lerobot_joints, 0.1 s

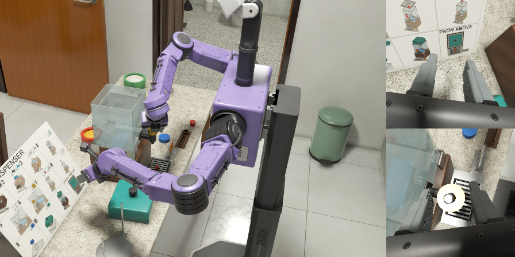R joints 113 -12 79 90 53 135 111, 367 65 225, 23 -50 -84, -91 -41 0, 54. L joints 143 86 23 121 65 38 6, 532 315 157, 64 -30 -71, -42 -91 1, 40. Torso joints 817. Base. Camera -56 1389 1206, 16 -80 -57, -97 -23 5
{"right_j1.pos": 113.0, "right_j2.pos": -11.7, "right_j3.pos": 78.5, "right_j4.pos": 90.0, "right_j5.pos": 52.6, "right_j6.pos": 135.2, "right_j7.pos": 111.1, "right_grip.pos": 58, "left_j1.pos": 143.3, "left_j2.pos": 85.7, "left_j3.pos": 23.4, "left_j4.pos": 121.2, "left_j5.pos": 64.9, "left_j6.pos": 37.8, "left_j7.pos": 6.3, "left_grip.pos": 43, "t1.pos": 817.2, "forward.pos": 0.0, "left.pos": 0.0, "turn_left.pos": 0.0}

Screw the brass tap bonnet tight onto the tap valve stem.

{"right_j1.pos": 114.6, "right_j2.pos": -5.5, "right_j3.pos": 80.5, "right_j4.pos": 104.6, "right_j5.pos": 48.3, "right_j6.pos": 123.3, "right_j7.pos": 100.0, "right_grip.pos": 58, "left_j1.pos": 143.2, "left_j2.pos": 85.5, "left_j3.pos": 23.5, "left_j4.pos": 121.3, "left_j5.pos": 64.8, "left_j6.pos": 37.7, "left_j7.pos": 6.6, "left_grip.pos": 43, "t1.pos": 817.2, "forward.pos": 0.0, "left.pos": 0.0, "turn_left.pos": 0.0}
